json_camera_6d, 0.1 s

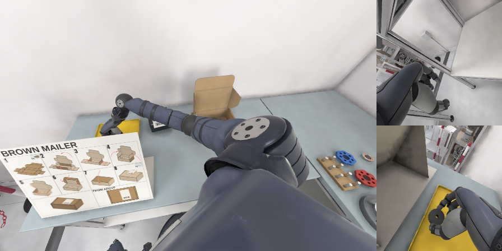R -361 84 648, 6 83 56, -98 14 -11, 22, tips 16 20 124, 15 70 125, 7 45 63, -10 42 56, -22 41 51. L -322 592 627, -24 63 74, 76 60 -26, 27, tips 15 -17 125, 15 -75 125, 6 -43 75, -10 -41 66, -22 -39 60. Base. Head -50 51. Camera 1466, 0 -63 -77
{"right": {"position": [-0.361, 0.084, 0.648], "rotation": [0.169, 0.540, -0.825, -0.984, 0.142, -0.108], "gripper": 0.022, "thumb": [0.016, 0.020, 0.124], "index": [0.015, 0.070, 0.125], "middle": [0.007, 0.045, 0.063], "ring": [-0.010, 0.042, 0.056], "little": [-0.022, 0.041, 0.051]}, "left": {"position": [-0.322, 0.592, 0.627], "rotation": [0.607, -0.494, 0.622, 0.757, 0.597, -0.265], "gripper": 0.027, "thumb": [0.015, -0.017, 0.125], "index": [0.015, -0.075, 0.125], "middle": [0.006, -0.043, 0.075], "ring": [-0.010, -0.041, 0.066], "little": [-0.022, -0.039, 0.060]}, "base": [0.000, 0.000, 0.000], "head": [-0.876, 0.884]}

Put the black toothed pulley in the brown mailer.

{"right": {"position": [-0.339, 0.075, 0.645], "rotation": [0.056, 0.526, -0.848, -0.998, 0.064, -0.026], "gripper": 0.007, "thumb": [0.017, 0.030, 0.123], "index": [0.016, 0.061, 0.124], "middle": [0.007, 0.045, 0.063], "ring": [-0.011, 0.042, 0.056], "little": [-0.022, 0.041, 0.051]}, "left": {"position": [-0.321, 0.592, 0.626], "rotation": [0.607, -0.494, 0.622, 0.757, 0.597, -0.265], "gripper": 0.027, "thumb": [0.014, -0.018, 0.124], "index": [0.015, -0.076, 0.125], "middle": [0.006, -0.043, 0.075], "ring": [-0.010, -0.041, 0.066], "little": [-0.022, -0.039, 0.060]}, "base": [0.000, 0.000, 0.000], "head": [-0.875, 0.884]}
